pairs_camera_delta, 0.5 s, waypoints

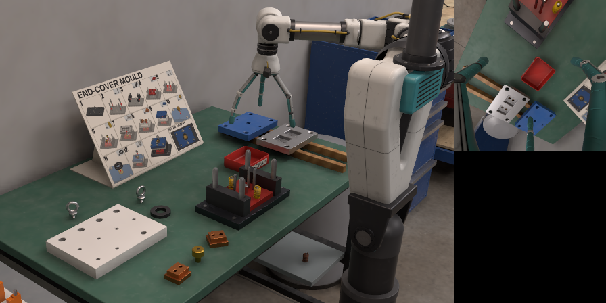R 103 -103 1914, -6 90 44, -86 -27 44, 175, tips 0 -105 193, 89 51 194, -89 51 194. Base. Camera 1735, 3 -91 -42

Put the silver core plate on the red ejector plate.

position x=+72 y=-55 z=+152 rotation rx=+1.0 ry=+4.9 rz=+3.7 thumb thumb_x=+0 thumb_y=-3 thumb_z=-1 index index_x=+5 index_y=+2 index_z=-2 middle middle_x=-4 middle_y=+2 middle_z=-1 | base forward=+0 left=+0 turn_left=+0.0
